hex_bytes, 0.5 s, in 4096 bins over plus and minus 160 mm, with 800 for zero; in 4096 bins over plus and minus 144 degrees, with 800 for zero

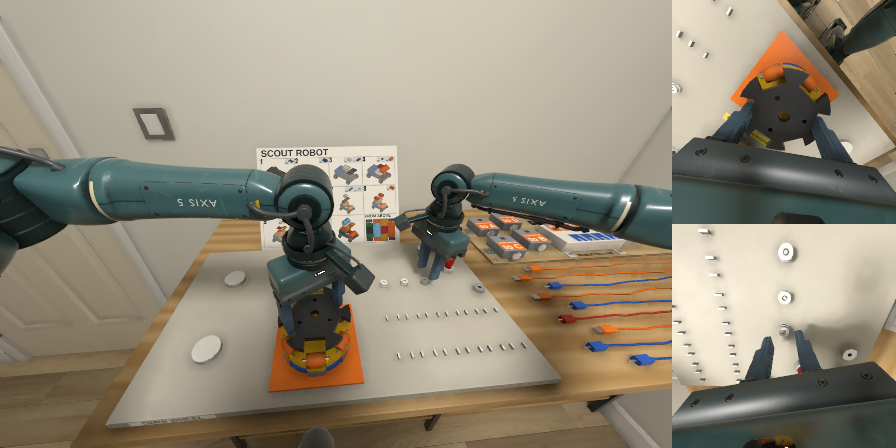R 213 363 383, 1 100 0, -33 0 94, 30. L -36 320 238, -1 100 0, -82 0 -57, 81. Base. Head -4 32. Camera 426, 0 53 85, 100 0 0

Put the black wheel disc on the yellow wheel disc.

800800800800800800B917F67FA8758047FB7FC5DF800800800800800
